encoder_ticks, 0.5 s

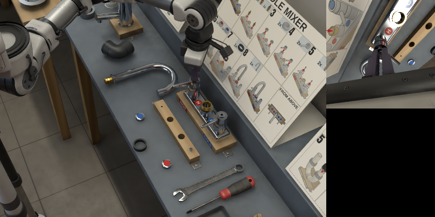R joints -40 94 80 105 83 98 158, 715 -105 131, -1 0 -100, -69 -72 0, 8. Torso joints 606. Base. Camera 214 -896 1108, 29 57 -77, 90 -45 0
1591,3120,2962,3241,2993,3167,3849,8,606,0,0,2048

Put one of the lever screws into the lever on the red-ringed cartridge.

1592,3122,2964,3240,2996,3168,3843,23,606,0,0,2048
